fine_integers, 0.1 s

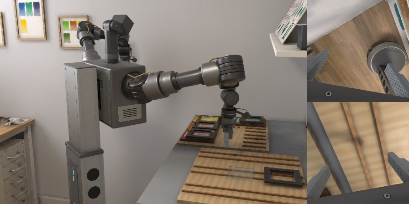R 437 -396 81, 0 0 -100, -79 -61 -1, 110. L 376 515 230, 0 0 -100, 0 -100 0, 110. Base. Camera -673 -1569 650, 50 83 -23, 85 -52 -1
43705,-39558,8054,-28184,13792,-57,11000,37644,51470,23039,31402,-2,0,11000,0,0,0

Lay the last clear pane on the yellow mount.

41859,-45643,8030,-28669,12836,-68,11000,37641,51475,23022,31415,-1,1,11000,0,0,-1
